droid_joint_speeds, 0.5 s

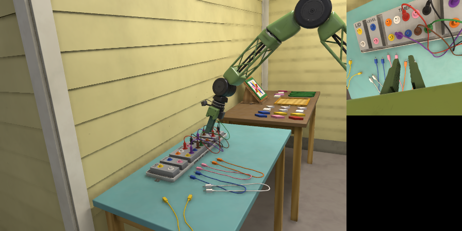R joints -5 33 102 21 26 164, 909 111 970, 33 18 -93, 9 -98 -16, 22. Torso joints 554. Base. Camera 355 1209 1400, 55 -80 -26, -83 -55 -8

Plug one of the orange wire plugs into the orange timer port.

[-0.23, -0.12, 0.57, 0.47, -1.10, 0.00, 0.79, 0.000, 0.000, 0.000, 0.000]
